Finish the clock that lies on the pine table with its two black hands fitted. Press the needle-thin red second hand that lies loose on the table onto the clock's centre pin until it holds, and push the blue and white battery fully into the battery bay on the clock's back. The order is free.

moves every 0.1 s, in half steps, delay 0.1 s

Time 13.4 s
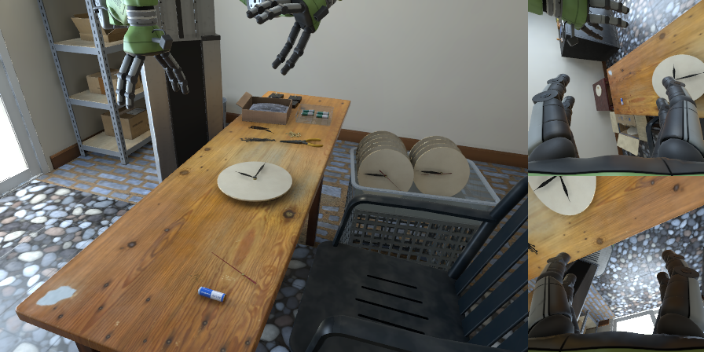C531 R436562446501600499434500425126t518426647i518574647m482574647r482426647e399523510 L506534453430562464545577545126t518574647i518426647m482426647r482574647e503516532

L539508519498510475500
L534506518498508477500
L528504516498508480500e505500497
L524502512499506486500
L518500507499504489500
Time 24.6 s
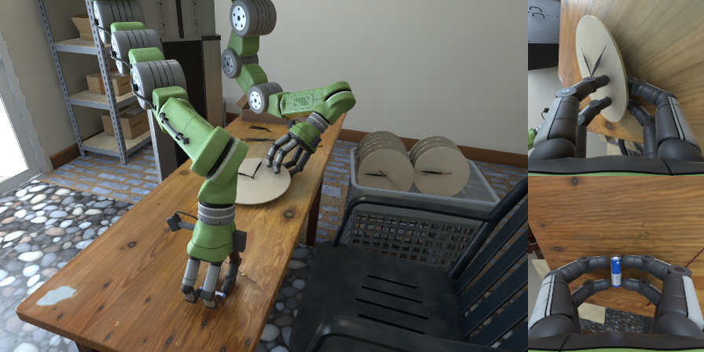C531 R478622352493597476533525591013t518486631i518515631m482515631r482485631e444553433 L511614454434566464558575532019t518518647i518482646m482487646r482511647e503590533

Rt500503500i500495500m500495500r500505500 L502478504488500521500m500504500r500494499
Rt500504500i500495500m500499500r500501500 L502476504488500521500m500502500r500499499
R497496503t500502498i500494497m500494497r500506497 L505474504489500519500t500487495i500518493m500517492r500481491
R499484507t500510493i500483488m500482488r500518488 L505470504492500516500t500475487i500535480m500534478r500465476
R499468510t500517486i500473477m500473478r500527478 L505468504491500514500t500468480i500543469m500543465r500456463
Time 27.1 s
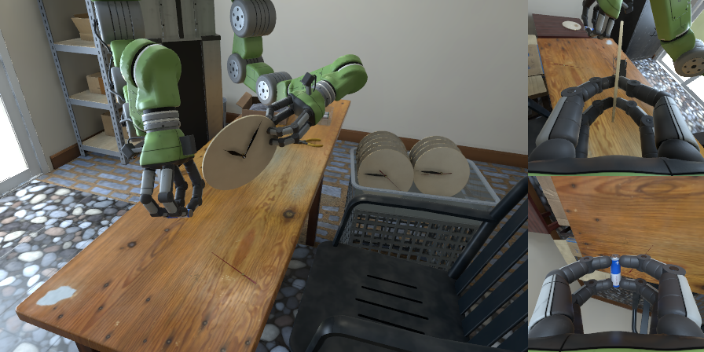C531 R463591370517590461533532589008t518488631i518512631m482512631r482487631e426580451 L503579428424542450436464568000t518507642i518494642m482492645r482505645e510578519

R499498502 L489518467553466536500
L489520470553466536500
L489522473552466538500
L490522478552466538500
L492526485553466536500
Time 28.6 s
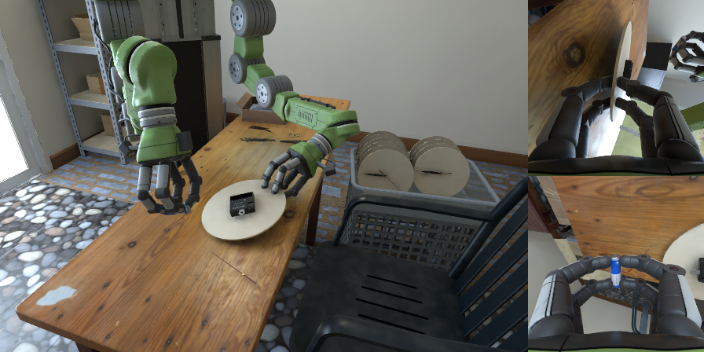C531 R463591371518591461533532589008t518488631i518512631m482512631r482487631e426580451 L506611421428545448464411474000t518507642i518493643m482492645r482505645e509581519

hold
R499498504501504498500
R507498516509524489500t500518486i500470473
R514498530518548481500
R517498535522558477500
R517498535523560475500
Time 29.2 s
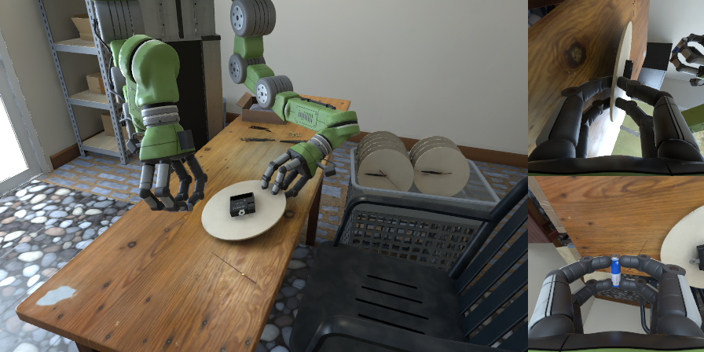C531 R464591375517592465555520581008t518488631i518512631m482512631r482487631e427580452 L506611421428545448464411473000t518507642i518493643m482492645r482505645e509581519

R517498535525560476500 L499498502
R516498537525562479500
R516498537525562482500
R518498538525560482500
R519498537525560482500 Lt500481489r500459468
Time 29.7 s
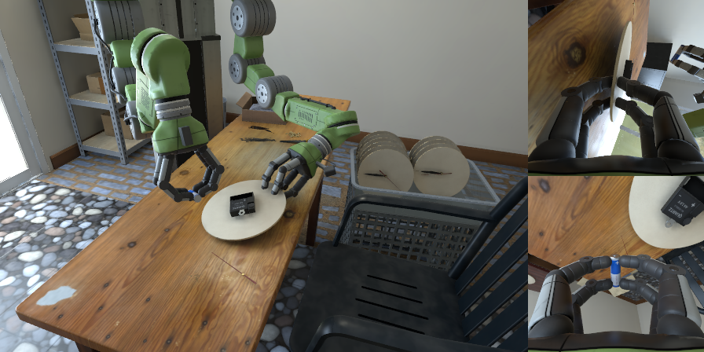C531 R469591384519595475592492539008t518488631i518512631m482512631r482487631e429579453 L506611421428545448464411473000t518507642i518493643m482492645r482505645e509581519

R517498535526562485500
R516500537526562488500
R516502537526562488500
R516504534525564489500
R516506534526564491500
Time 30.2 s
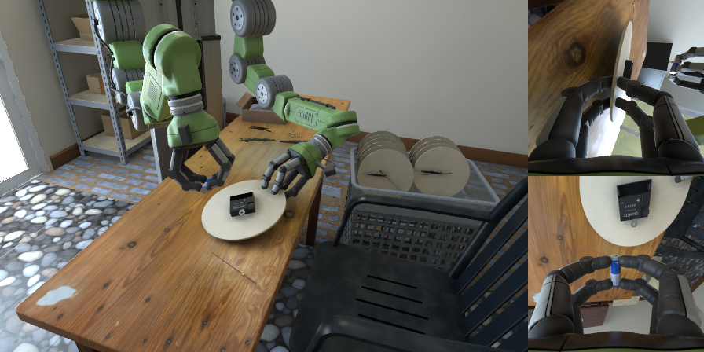C531 R474591394521597486595477480008t518488631i518512631m482512631r482487631e429574458 L506611422428545448464411473000t518507642i518493643m482492645r482505645e509581519

R516508537526564491500
R516508537526564493500
R516510537525564495500
R516508534527564496500
R517508535527564496500 Lm500544462
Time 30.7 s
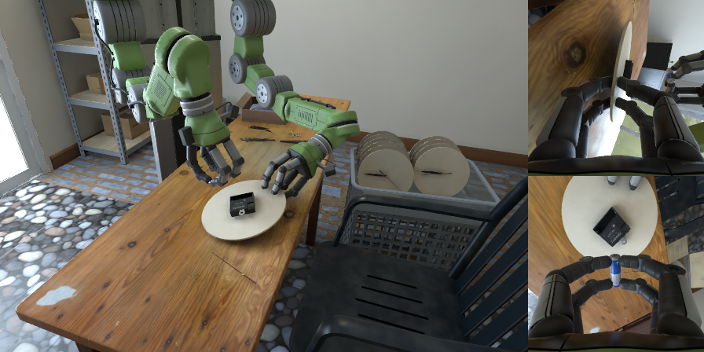C531 R479594403521598497565483426008t518488631i518512631m482512631r482487631e429571462 L506611421428545448464411473000t518507642i518493643m482492645r482505645e509581519

R517508535527564499500
R515510536527562502500
R516512534524560502500
R515524528520546501500
R515534520513530500500
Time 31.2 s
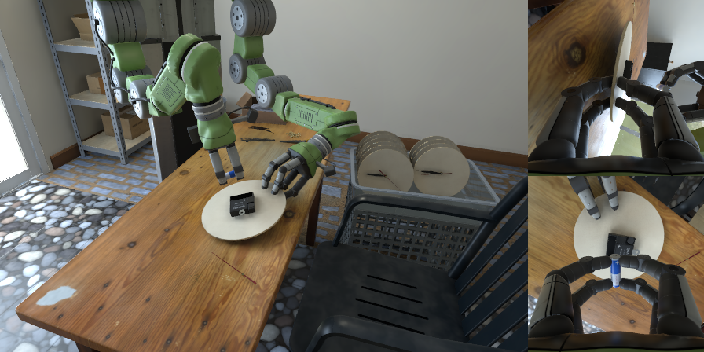C531 R484597412522597507515504401008t518488631i518512631m482512631r482487631e430571465 L506611421428545448464411473000t518507642i518493643m482492645r482505645e509581519

R508524509506514499500
hold
Lt500482490i500534474m500544461
hold
hold
hold
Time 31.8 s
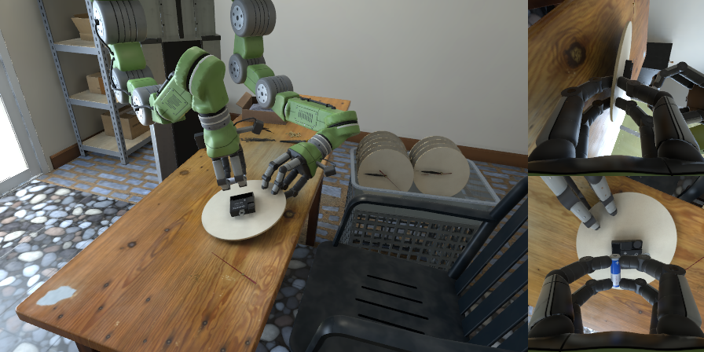C531 R485601414523597509506508400008t518488631i518512631m482512631r482487631e430574465 L506611421428545448464411473000t518507642i518493643m482492645r482505645e509581519

hold
R503518503500502497500
R510536503501502493500e496532505
R513540503501502493500
R512534502499502494500
R507528504
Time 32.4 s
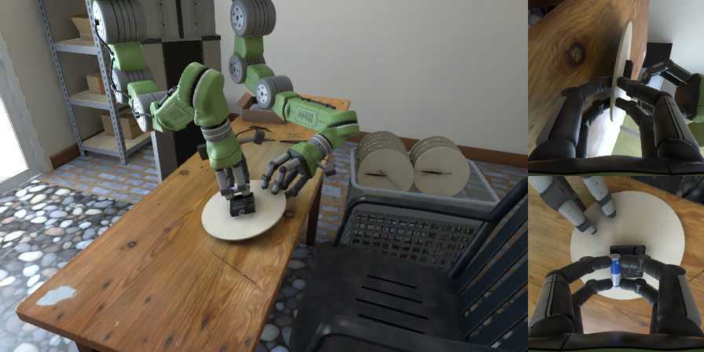C531 R488609414527596509505508400008t518488631i518512631m482512631r482487631e430581466 L506611421428545448464411473000t518507642i518493643m482492645r482505645e509581519

R505522504t500518487i500470472
R503512503
R500506503t500514491i500475480m500476483r500525483
Rt500505497i500490494m500491495r500510495
Rt500499500i500500501m500500501r500500501
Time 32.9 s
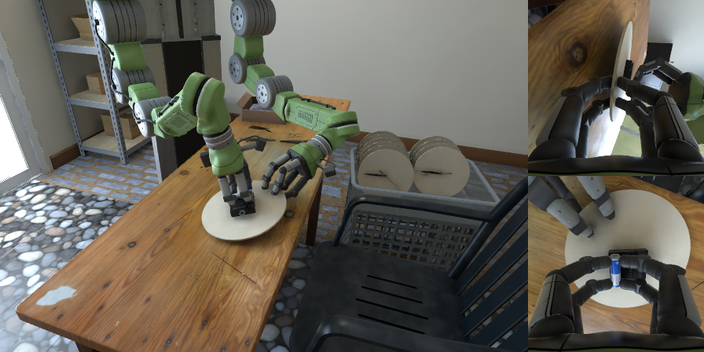C531 R489612415528596509505508400008t518487631i518512631m482512631r482487631e430583466 L506612422428545448464411473000t518506642i518493643m482492645r482505645e509581519

Ri500501500m500501500r500499500
Rt500498500i500502500m500502500r500498500
Rt500497500i500503500m500503499r500497499
Rt500494500i500507500m500507500r500493500 Lt501483491i500535473m500545460r500460469
Rm500508500r500493500
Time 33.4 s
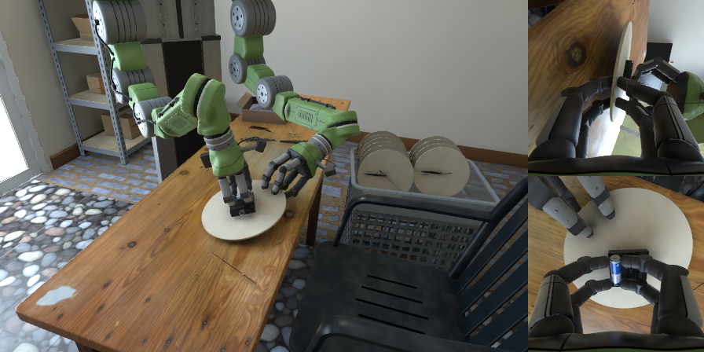C531 R489612415528596509505508400016t518484630i518515631m482514631r482485631e430583466 L506611421428545448464411473000t518507642i518493643m482492645r482505645e509581519

Rt500498500i500504499m500507500r500495500
Ri500501499m500505500r500499499
Ri500499499
Ri500499500r500501500
R497498500
R497492500m500500501
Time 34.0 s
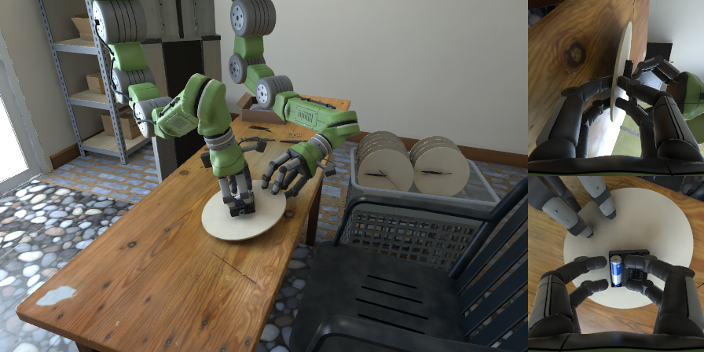C531 R489612415528596509505508400021t518482630i518518631m482521630r482481630e430583466 L506611421428545448464411473000t519507642i518493643m482492645r482505645e509581519

R497484500m500498500
R500476500499498504500m500497500
R504472501499496510500
R509476502
R509486502
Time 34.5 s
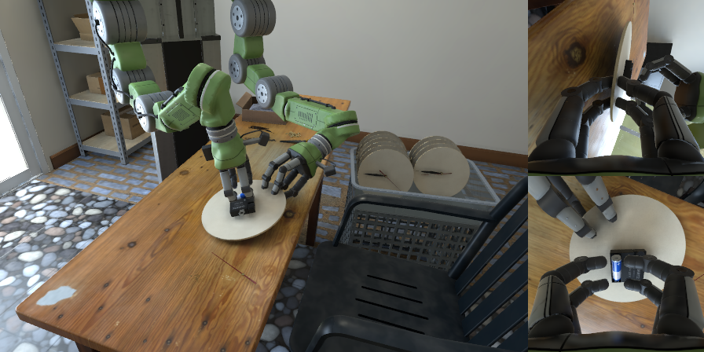C531 R490607415523597509506508400021t518482630i518518631m482518630r482482631e432578465 L506611421428545447464411473000t519507642i518493643m482492645r482505645e509581519

R504494501
hold
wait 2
R502500501t500505500i500495500m500495500r500505500 Lt500483491m500545459
R504500501
R504502501i500495500r500505500
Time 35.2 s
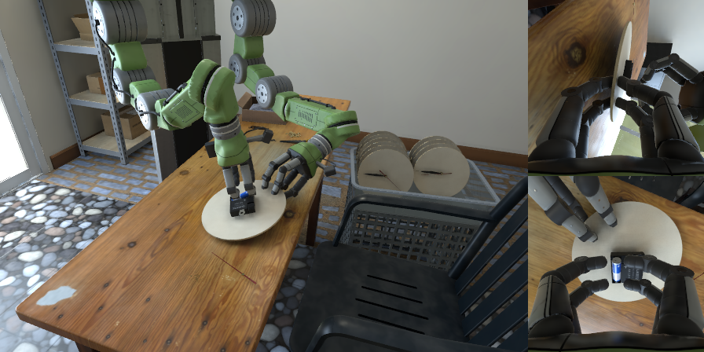C531 R491607414523597509506508400014t518485630i518515631m482515630r482485631e433577464 L506611421428545447464411473000t519507642i518493643m482492645r482505645e509581519

R502504501t500503500i500495500m500495500r500505500
R499506502t500503500i500495500m500495500r500505500
R497508503t500503500i500495500m500495500r500505500
R497510503t500504500i500495500m500495500r500505500
R496510502t500504500i500495500m500495500r500505500
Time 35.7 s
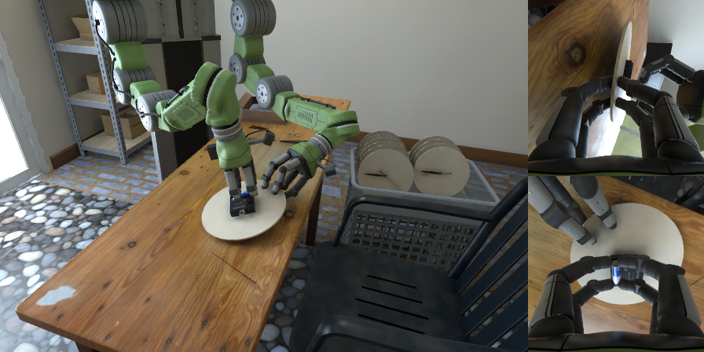C531 R491608415523597509506508400004t518489630i518509631m482509630r482491631e433579465 L506611421428545448464411473000t519507642i518493643m482492645r482505645e509581519

R494508501t500504500i500496500m500496500r500505500
R494508501t500504500m500497500
R496508502t500501499i500497498m500497498r500504498
R495510503t500505497i500491495m500491495r500509495
R493512502t500511491i500481486m500481486r500519486
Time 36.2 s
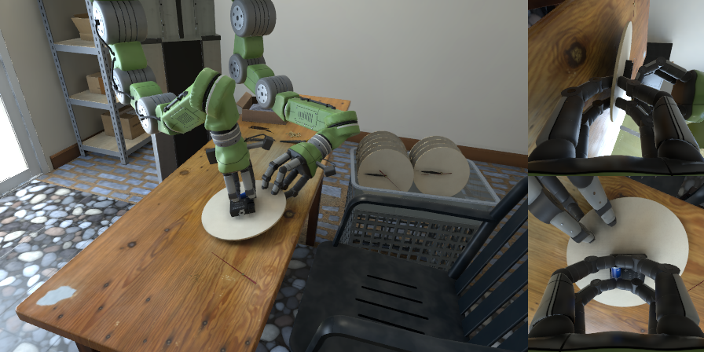C531 R491611415524597509506508400000t518493631i518506631m482507631r482494631e432581465 L506611422428545448464411473000t519507642i518493643m482492645r482505645e509581519

R493510502t500518486i500473477m500473477r500527477
R494508501t500519485i500472475m500471474r500529474
Rm500472475r500528475
R499498502m500472476
R504492501i500473476r500528476 Lm500545458r500460470
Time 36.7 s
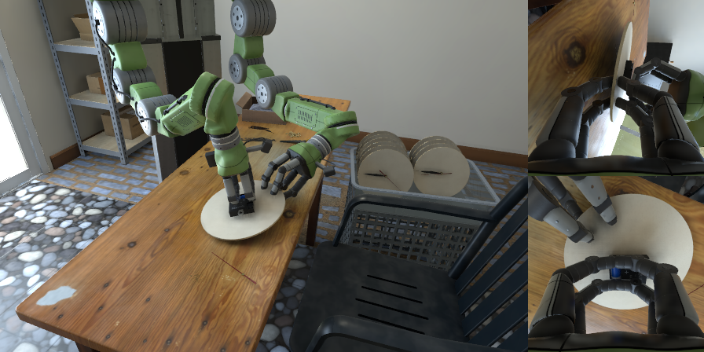C531 R490612415523597509506508400000t519494629i518504630m482505630r482495630e432582465 L505611421428545448464411474000t519507643i518493643m482492645r482505645e509581519

R504482501t500512490i500480484m500480484r500520483
R503476500t500500497i500497495m500496495r500503495
R496478505t500491501i500511500m500509500r500490500
R488482508t500490502i500512501m500511501r500489501
R481490513
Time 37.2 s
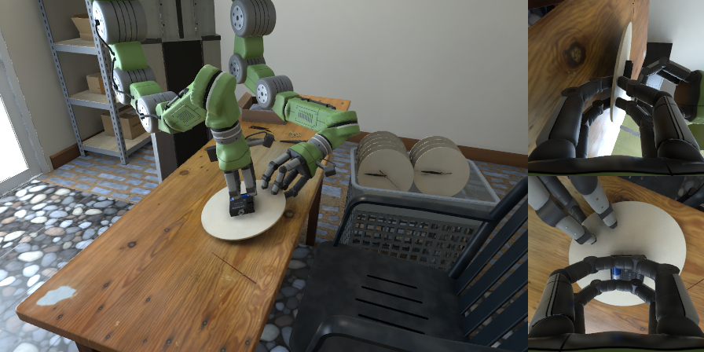C531 R491608415523597509506508400002t519490629i518508628m482508629r482491629e432579465 L506611421428545448464411473000t519507643i518493643m482492645r482505645e509581519

R479498519
R487500515t500499500
hold
hold
R499500502
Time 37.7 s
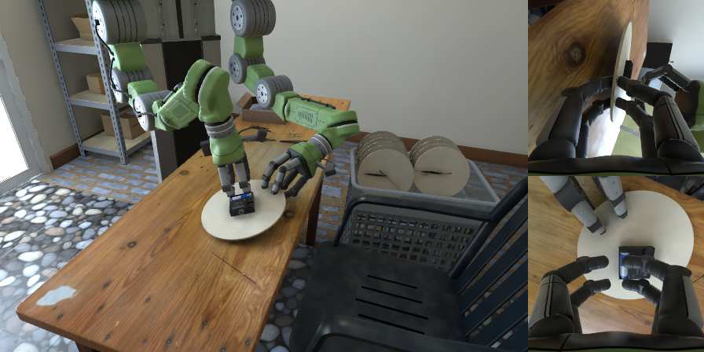C531 R488608418523597509506508400016t519484631i518515630m482516630r482484631e430579468 L506611422428545448464411473000t519507643i518493643m482492645r482505645e509581519

hold
hold
R499508504502502501500
R501520506
R502522504
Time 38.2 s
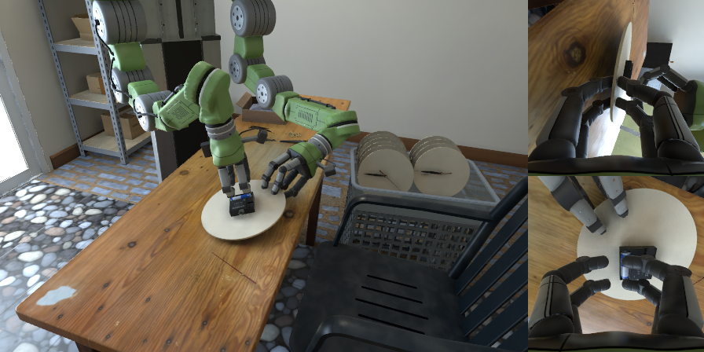C531 R488610418523597509505508400016t519484631i518515630m482516630r482484631e430581468 L506611422428545448464411473000t519507643i518493643m482492645r482505645e509581519

R503516503
R500512503
R500510503 Lt500483492i500535472m500545457
R500508503i500501501
hold
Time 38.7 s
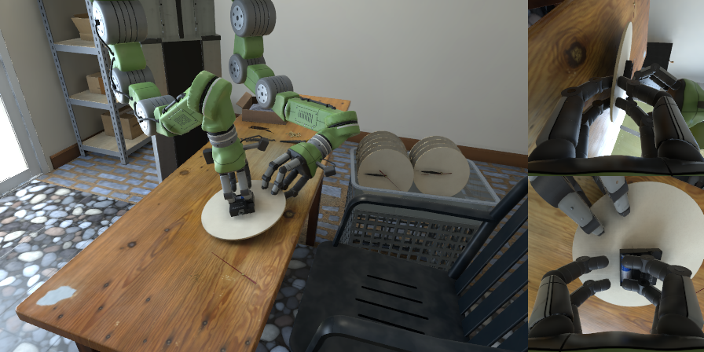C531 R488613419523597509505508400015t519484631i518515630m482515630r482484631e430583468 L506612422428545448464411473000t519507643i518493643m482492645r482505645e509581519

hold
Rm500501502
R500504503502500501500i500502502
hold
Rm500502502
R497498503m500501502
R487460500t500503498i500498499m500497499r500504498
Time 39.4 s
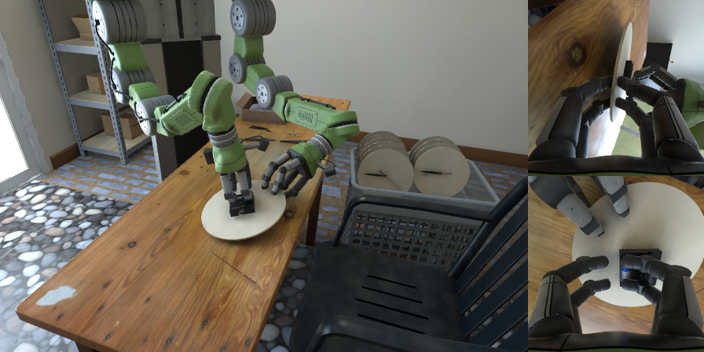C531 R488613419523597509505508400016t519484631i518515630m482515630r482484631e430583468 L506611422428545448464411473000t519507643i518493643m482492645r482505645e509581519

R472422493497502500500t500506497i500493496m500493496r500508496 Lr500461471
R446414486489504501500t500508496i500488494m500489494r500512494
R420436483479504503500t500499502i500501502m500502502r500498502 L496492502
R405456480471506504500e450484541 L484454492500500500500e500500497
R396466478468508504500m500506504r500493504e450508544 L470414480497502500500e496476489
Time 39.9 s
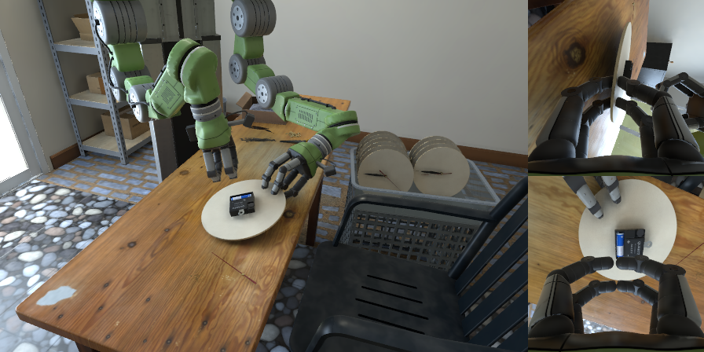C531 R476597415522598498502497400005t519488629i518510628m482510628r482491628e422573473 L505610421428545448464411473000t519507643i518493643m482492645r482505645e509581519

R393472478465508505500i500503501m500503501e453522541 L467396477488508495500e497464485
R393474478465508505500 L473400485479512488500e499466486
R394474477466508506500 L487426497467520477500t500480489i500532475m500543460r500458468
R401474478469508506500 L498452509455528470500
R438486487481504505500 L507468516450532466500
